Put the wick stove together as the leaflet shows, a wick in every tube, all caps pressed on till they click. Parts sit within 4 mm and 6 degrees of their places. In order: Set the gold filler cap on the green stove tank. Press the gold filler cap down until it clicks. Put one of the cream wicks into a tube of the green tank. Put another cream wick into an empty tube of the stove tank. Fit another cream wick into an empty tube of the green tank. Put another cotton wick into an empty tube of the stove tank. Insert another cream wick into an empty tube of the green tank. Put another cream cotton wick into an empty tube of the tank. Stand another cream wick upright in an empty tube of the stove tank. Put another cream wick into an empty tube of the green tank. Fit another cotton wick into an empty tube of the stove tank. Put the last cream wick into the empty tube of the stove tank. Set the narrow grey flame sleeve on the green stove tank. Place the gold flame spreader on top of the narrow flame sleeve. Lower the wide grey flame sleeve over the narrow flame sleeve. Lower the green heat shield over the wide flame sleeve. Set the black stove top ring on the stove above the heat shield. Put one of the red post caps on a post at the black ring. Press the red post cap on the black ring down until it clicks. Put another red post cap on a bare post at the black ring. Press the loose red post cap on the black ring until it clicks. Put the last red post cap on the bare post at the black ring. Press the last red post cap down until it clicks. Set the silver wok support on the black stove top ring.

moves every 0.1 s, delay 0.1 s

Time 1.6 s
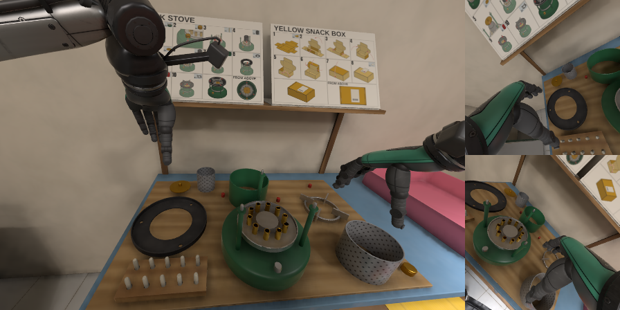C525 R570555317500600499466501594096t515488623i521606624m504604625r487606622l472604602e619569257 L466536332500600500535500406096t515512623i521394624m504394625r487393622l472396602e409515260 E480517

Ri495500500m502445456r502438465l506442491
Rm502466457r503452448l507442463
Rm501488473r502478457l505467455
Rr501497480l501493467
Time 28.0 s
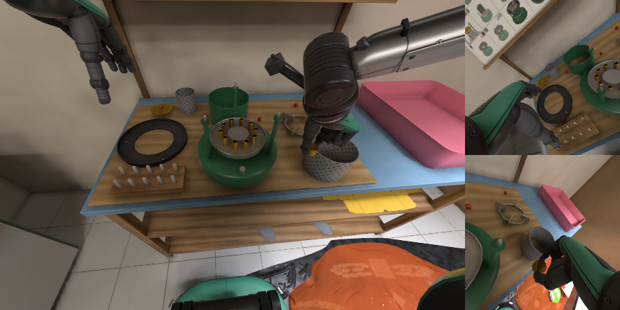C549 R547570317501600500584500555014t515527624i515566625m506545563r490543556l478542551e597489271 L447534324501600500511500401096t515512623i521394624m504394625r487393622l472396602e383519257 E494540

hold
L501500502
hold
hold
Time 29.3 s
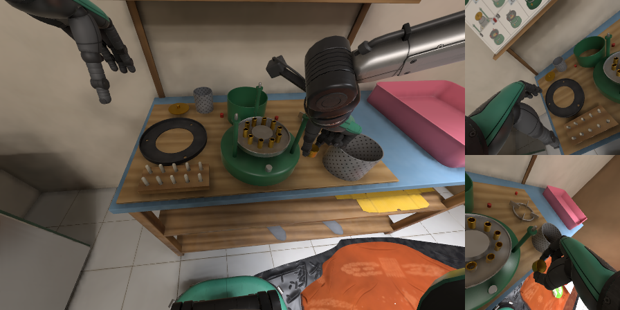C549 R548570317501600500584499555014t515527624i515566625m506545563r490543556l478542551e598489271 L447534325501600500511500401096t515512623i521394624m504394625r487393622l472396602e383519258 E494540

B501543501
B501531501
B500518501
hold
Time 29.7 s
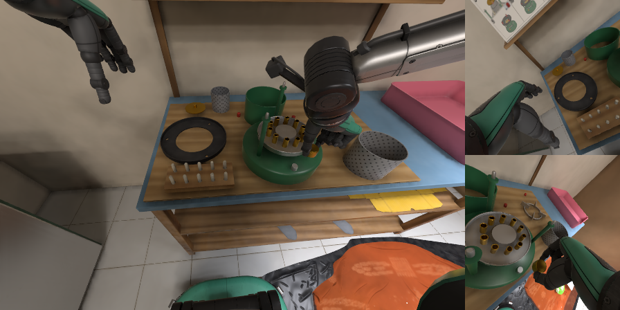C549 R548571317501600500584499555014t515527624i515566625m506545563r490543556l478542551e598489271 L447535325501600500511500401096t515512623i521394624m504394625r487393622l472396602e383519257 E494540

hold
hold
hold
hold
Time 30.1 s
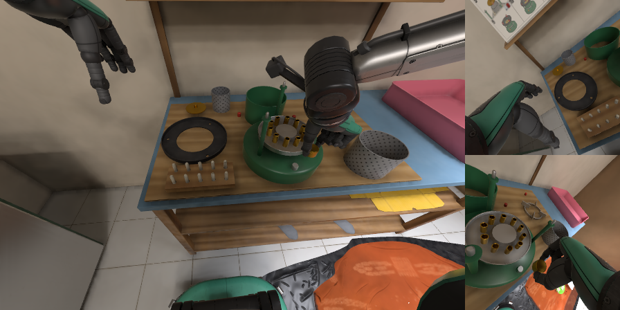C549 R547571317500600500584500555014t515527624i515566625m506545563r490543556l478542551e596489271 L447534325501600500511500401096t515512623i521394624m504394625r487393622l472396602e382519257 E494540

hold
hold
hold
hold
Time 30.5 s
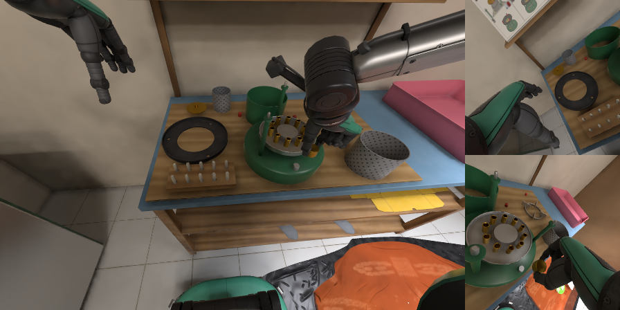C549 R548571317501600500584500555014t515527624i515566625m506545563r490543556l478542551e597489271 L447534325501600500511500401096t515512623i521394624m504394625r487393622l472396602e382519257 E494540

hold
R498508502500503500500e498507510
R496518505500506500500e495514520
R495528507500510500500e492522528
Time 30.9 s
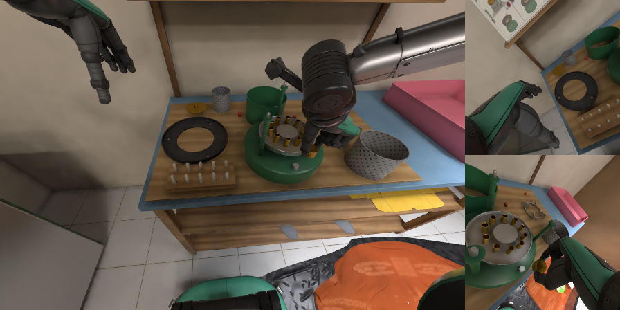C549 R547574318501600500586500551014t515527624i515566625m506545563r490543556l478542551e596492275 L447535325501600500511500401096t515512623i521394624m504394625r487393622l472396602e382519257 E494540

R496531508500512500500e489523528
R497528506500510500500e492522523
R498520503500505500500e496520516
R499511500500502500500e502513508
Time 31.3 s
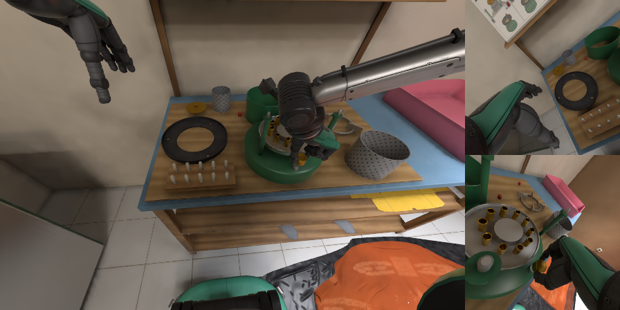C549 R546585320501600499592499540014t515527624i515566625m506545563r490543556l478542551e593500284 L447534325501600500511500401096t515512623i521394624m504394625r487393622l472396602e382518257 E494540

R500505499
R500501500
hold
hold
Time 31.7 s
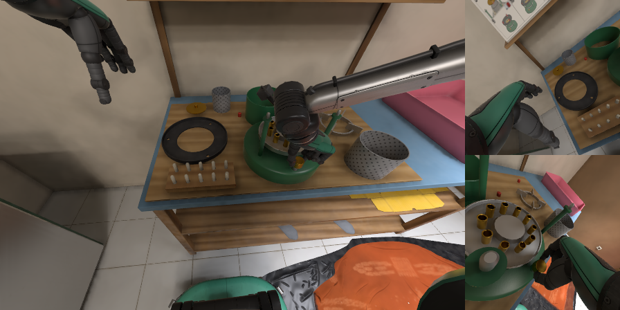C549 R546586320501600499592499540014t515527624i515566625m506545563r490543556l478542551e593502285 L447535325501600500511500401096t515512623i521394624m504394625r487393622l472396602e382519257 E494540

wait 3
R500499499
R500498498
hold
hold
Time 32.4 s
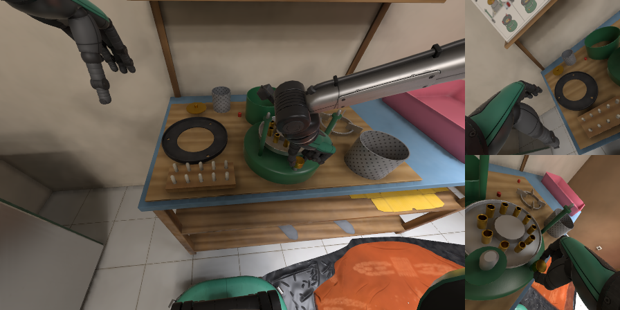C549 R546586320501600499592499540014t515527624i515566625m506545563r490543556l478542551e593502285 L447535325501600500511500401096t515512623i521394624m504394625r487393622l472396602e382519257 E494540

hold
R500501501499500502500
R499503502498500503500
R500505502498500503500
R500506501
